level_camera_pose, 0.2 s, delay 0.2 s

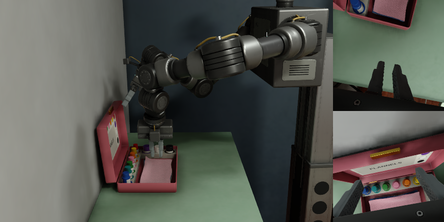R -171 400 1459, -56 83 1, 4 1 100, 94. L -45 501 1150, 1 97 25, 100 0 -3, 16. Camera 723, -1 30 96, 100 2 0
R457600615444583501504501600094 L489625538501597525600500497016

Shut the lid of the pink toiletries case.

R451602615450587502504501600094
